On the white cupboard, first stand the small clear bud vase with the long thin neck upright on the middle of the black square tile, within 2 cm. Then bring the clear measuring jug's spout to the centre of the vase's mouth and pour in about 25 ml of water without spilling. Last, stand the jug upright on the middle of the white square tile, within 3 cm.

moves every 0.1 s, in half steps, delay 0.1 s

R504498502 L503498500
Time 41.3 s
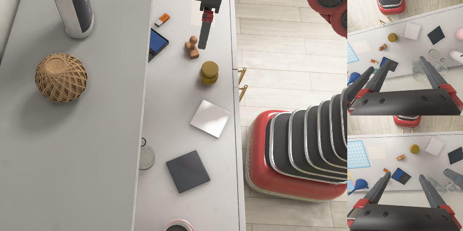C565 R527658413500600500483500401080e574596427 L526655374500600500483500401080e569593350

R504504502 L503502500
R503514500e497508497 L503514500e495514504
R503530500e499528498 L504530502e497530503
R506548501e497544500 L503546500e497544503
R504548502e497544500 L503546500e498542504
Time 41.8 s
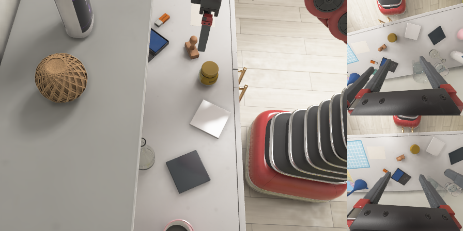C565 R527661413500600500483500401080e574599427 L526659374500600500483500401080e569596350

R504550502e497546500 L503550500e497546505
R503546503e497542500 L504546502e497550505
R504550502e499546498 L504550502e497552503
R504550502e499546498 L503548500e497552503
R504554502e499548498 L503554500e497552503
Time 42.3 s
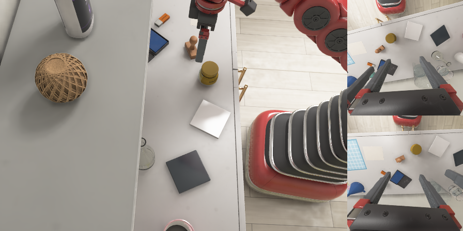C565 R527673413500600500483500401080e574610427 L526670374500600500483500401080e569607350

R503554500e499550498 L503552500e495554504
R503552500e499546498 L504552502e498552504
R503542500e497538497 L503542500e497546505
R504528502e499522498 L503528500e495534504
L503510500
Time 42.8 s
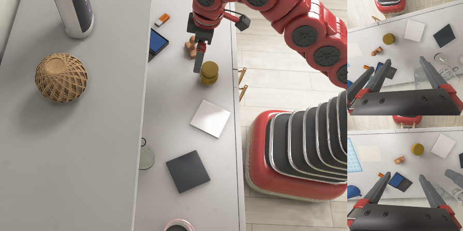C565 R527684413500600500483500401080e574622427 L526682374500600500483500401080e569618350

hold
hold
hold
R503498500
hold
L500500497
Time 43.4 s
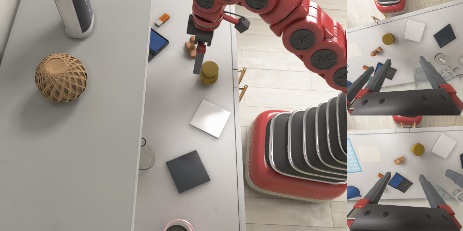C565 R527685413500600500483500401080e574623427 L526683374500600500483500401080e569621350

L497502490501502504500
L488506473502502509496
L478514451503504516500e510542456
L464522428505506522492
L456528412507508528500
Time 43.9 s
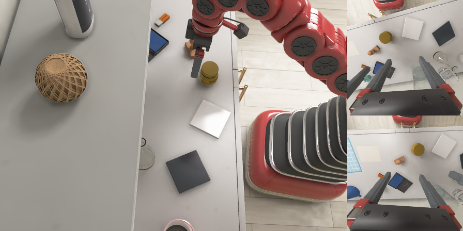C565 R527685413500600500483500401080e574623427 L524684370496600501482500402076e570623347

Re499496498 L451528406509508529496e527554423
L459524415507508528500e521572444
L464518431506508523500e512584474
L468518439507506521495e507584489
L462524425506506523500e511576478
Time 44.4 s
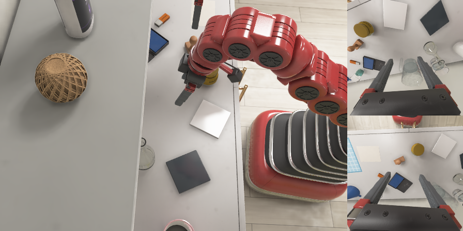C565 R527685413500600500483500401080e574623427 L515689353478597507476501403068e576638334

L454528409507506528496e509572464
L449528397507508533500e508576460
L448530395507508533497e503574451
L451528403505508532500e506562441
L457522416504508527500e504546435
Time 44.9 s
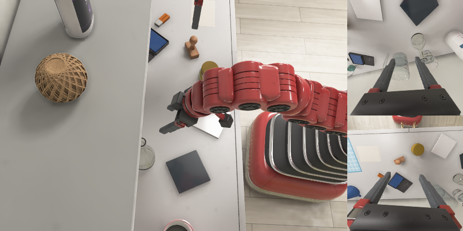C565 R527685413500600500483500401080e574622427 L504696331458590515470502405056e578654326

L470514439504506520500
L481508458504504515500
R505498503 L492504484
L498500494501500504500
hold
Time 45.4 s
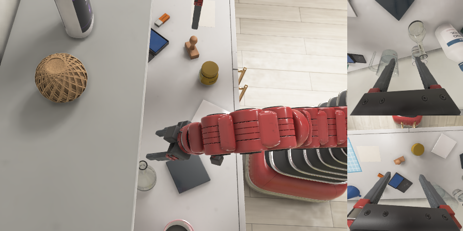C565 R527685413500600500483500401080e574622427 L497700318447583519466500406056e579661315

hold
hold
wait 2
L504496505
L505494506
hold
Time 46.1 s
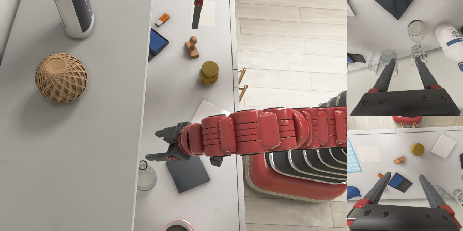C565 R527685413500600500483500401080e574623427 L497700318446582519466500406056e579662316

hold
hold
L504496492500498500500
L505496478500496500500
L509496454500492500500
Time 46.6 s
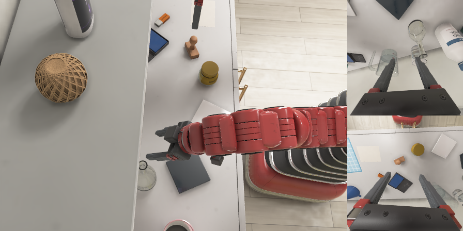C565 R527685413500600500483500401080e574623427 L497700318446582519466500406056e579662316

L512498439500490500497
L509504436500488500500
L501512448500490500500
L486528473500494500497
L474544493498498501493
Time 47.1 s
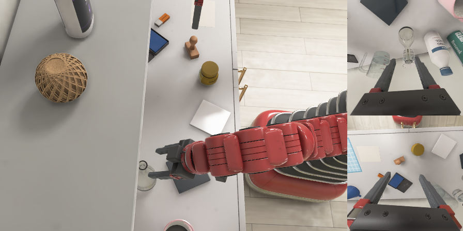C565 R527685413500600500483500401080e574623427 L498701305445582516473501404050e580662310

L462554508
L460558515498500501496
L465548511
L473538512
L481526508
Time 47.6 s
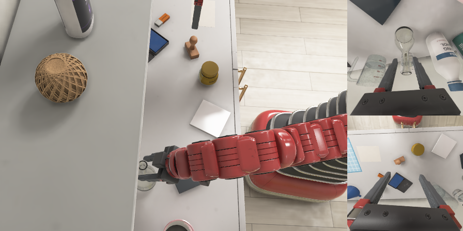C565 R527685413500600500483500401080e574623427 L490714306445582515474500404042e577663307

L487518506
hold
L498504504500500500497
L503498503500500500497
hold
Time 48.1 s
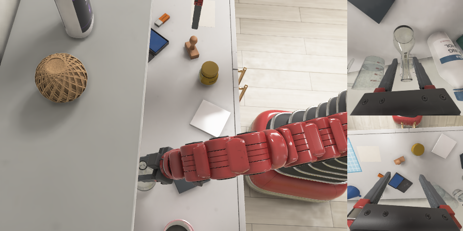C565 R527685413500600500483500401080e574623427 L487717307445582515474500403040e575663307

L504496502500500500461
hold
hold
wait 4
L504486502
L507472502
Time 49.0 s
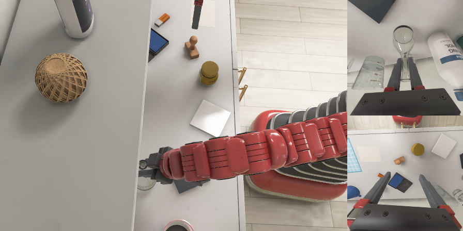C565 R527685413500600500483500401080e574623427 L487717307445582515474500403018e574662307

L514452504e504480499
L526442507e516488507
L553448514498500501500e530514524
Re497502497 L578464519
L596480522
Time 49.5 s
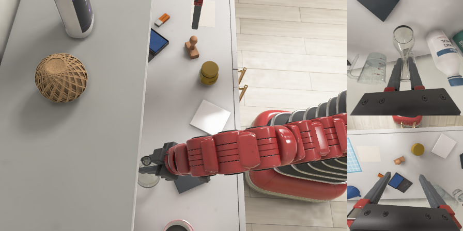C565 R527685413500600500483500401080e574622427 L491709307445582515474500403018e577662308

L603488521
L603498519
Re496494495 L598510518e515532594
Re496494495 L581522516e509540570
L556536511
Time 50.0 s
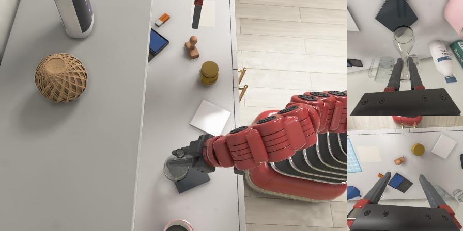C565 R527685413501600500483500401080e574623427 L512707312444581515474500403018e586671329

L529542507
L514538504
L507524502
R504498505 L504508502500500500500
R504498502
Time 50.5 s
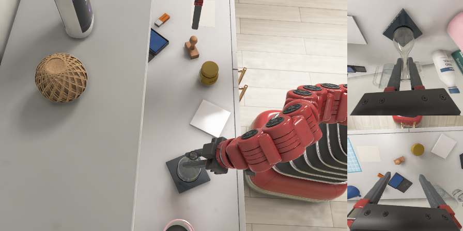C565 R527685413500600500483500401080e574624427 L519715313445582515474500403018e588678335

L501498502
hold
hold
L501498502500500500538
R503498503
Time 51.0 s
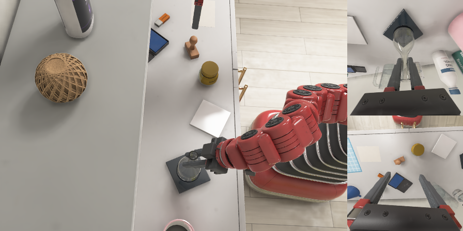C565 R527685413500600500483500401080e574623427 L519715313445582515474500403018e588678335

hold
hold
hold
hold
R504498502
hold
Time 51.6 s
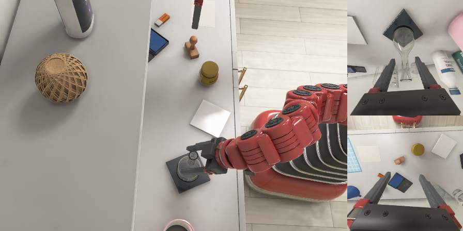C565 R527685413500600500483500401080e574623427 L519715313445582515474500403056e588678335

L501492502
L501482502498498501500
L498464501498496501500
L495440504500492500500
L491422505500490500500
L488414510501490502500
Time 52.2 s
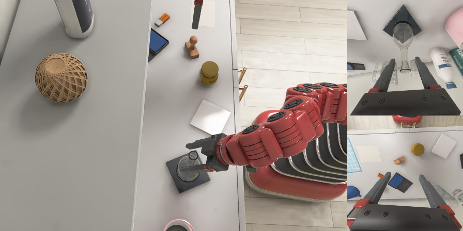C565 R527685413500600500483500401080e574624427 L518709313444582513477500403056e587676336

L478422521500492503497
L466442544499498506500
L452466568501502507495
L440480591502508512500e482510535
L430488604501510514497e483518540
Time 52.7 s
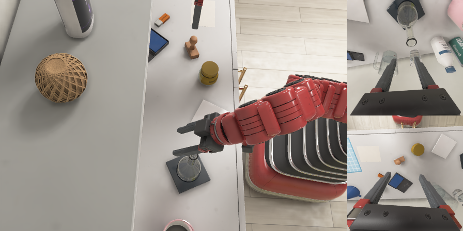C565 R527685413500600500483500401080e574624427 L511696321441580511480499402051e584666339

L427492609501512517500e483524540
L425498611502512519496e486524537
L427504609502514519500e487528531
L427514609501514520496e484528528
R504498502 L428520608502516522500e489528522
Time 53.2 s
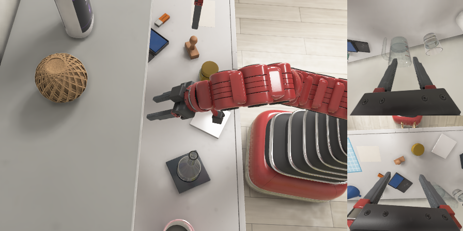C565 R527685413500600500483500401080e574624427 L494696344434573518471498404040e580670347

L433524607502516522500
L440522594504514520500
L454520577503510516496
L469514554502508512500
L483506532
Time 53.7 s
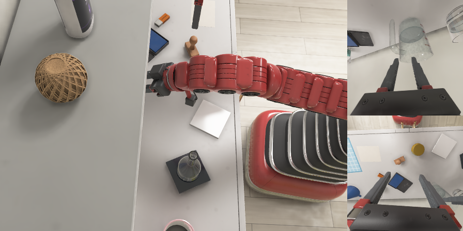C565 R527685413500600500483500401080e574624427 L481700363428564525463495407036e577674350

hold
L498498504501500504500
hold
L503496500
hold
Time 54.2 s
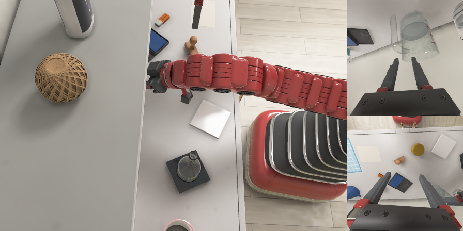C565 R527685413500600500483500401080e574624427 L478702367426561527461494408036e576675351

L500498503500502500500
L494506508
L483514511
L471526516498504501500
L461536519498504501495
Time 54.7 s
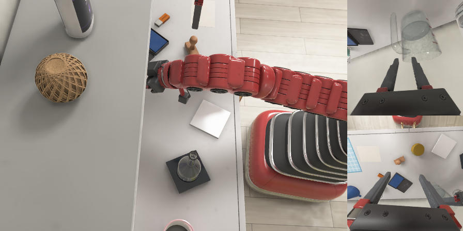C565 R527685413500600500483500401080e574624427 L476703369426561528461494408036e575675350

L455544521
L454540522500502500491
L458538519
L466528512
L476518509
